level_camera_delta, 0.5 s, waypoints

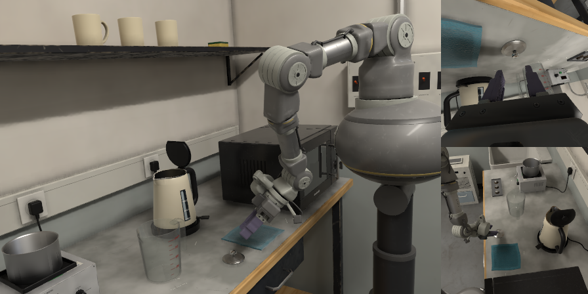R 38 471 1030, -72 70 -2, -4 -8 -100, 44. Camera 557, -2 20 98, 100 8 0

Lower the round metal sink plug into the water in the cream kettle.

R458556491509493498500
